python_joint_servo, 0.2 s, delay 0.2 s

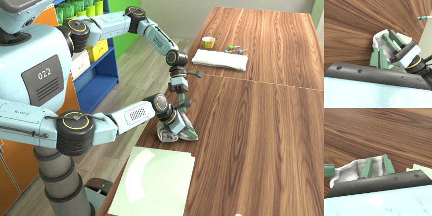R joints 72 -19 -98 56 -138 50 52, 499 258 24, 53 41 -74, 65 -76 5, 30. L joints 60 83 -78 110 109 -38 -154, 428 330 66, 39 -55 -74, 11 -77 63, 2. Torso joints 339. Camera 757 -472 718, -37 71 -60, 89 45 -2
right.servo_j([1.252, -0.334, -1.709, 0.981, -2.411, 0.871, 0.900])
right.gripper.move(0.030)
left.servo_j([1.039, 1.444, -1.369, 1.924, 1.896, -0.663, -2.691])
left.gripper.move(0.002)
torso.move(0.339)

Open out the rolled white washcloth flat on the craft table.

right.gripper.move(0.000)
left.servo_j([1.038, 1.444, -1.368, 1.923, 1.899, -0.663, -2.693])
left.gripper.move(0.000)
